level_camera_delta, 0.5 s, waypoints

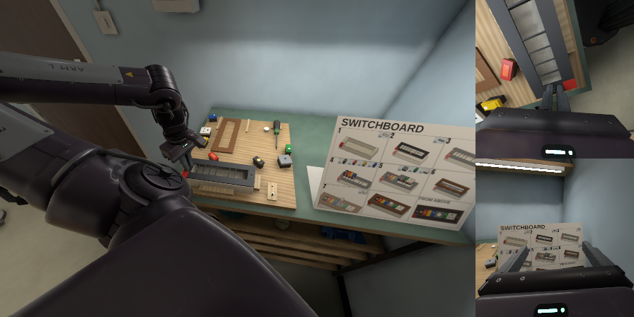R 443 220 80, 36 7 93, 93 -11 -35, 110. L -177 426 365, 0 100 0, -56 0 -83, 8. Base. Head 50 47. Camera 1366, 0 73 68, 100 0 0

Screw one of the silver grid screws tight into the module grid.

R500500500500500500500 L500502500500533500510 B500500500
